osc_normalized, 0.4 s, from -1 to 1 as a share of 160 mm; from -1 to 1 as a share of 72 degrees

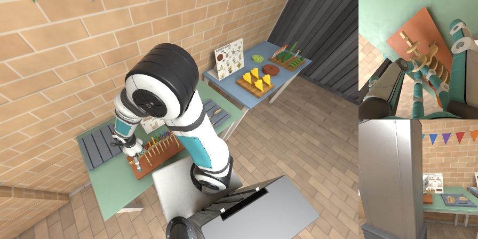R 347 270 176, 2 2 -100, 18 -98 -1, 3, tips 0 -8 146, 89 -29 145, 6 8 147, -6 8 146, -98 -32 141. Base. Camera 6 159 913, 51 -23 -83, -41 -91 0

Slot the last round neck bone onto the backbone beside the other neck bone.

[0.001, -0.014, -0.007, 0.000, 0.000, 0.000, 1.00, 0.000, 0.000, 0.000, 0.000, 0.000, 0.000, 0.000, 0.000, 0.000, 0.000, 0.000, 0.000, 0.000, 0.000, 0.000, 0.000, 0.000, 0.000]
